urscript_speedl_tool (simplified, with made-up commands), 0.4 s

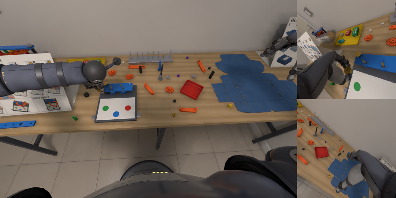R 429 268 320, 0 100 0, -14 0 99, 96, tips 15 -12 123, 21 106 124, 4 106 125, -13 107 122, -28 104 102. L -246 479 384, 0 100 0, 73 0 -68, 20, tips 16 -28 124, 24 -62 126, 6 -64 125, -10 -42 56, -22 -42 51. Base. Camera 1396, 0 83 56, 100 0 0

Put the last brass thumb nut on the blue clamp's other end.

right: speedl(in_tool([0.000, 0.000, 0.000, 0.00, 0.00, 0.00]), a=5)
right: rq_move(0)
right: set_thumb([0.000, 0.000, 0.000])
right: set_index([0.000, 0.000, 0.000])
right: set_middle([0.000, 0.000, 0.000])
right: set_ring([0.000, 0.000, 0.000])
right: set_little([0.000, 0.000, 0.000])
left: speedl(in_tool([0.266, 0.051, -0.001, -0.01, -0.01, 0.60]), a=5)
left: rq_move(241)
left: set_thumb([0.000, -0.003, -0.001])
left: set_index([0.000, 0.000, 0.000])
left: set_middle([0.000, 0.000, 0.000])
left: set_ring([0.000, 0.000, 0.000])
left: set_little([0.000, 0.000, 0.000])
set_base([0.000, 0.000, 0.000])
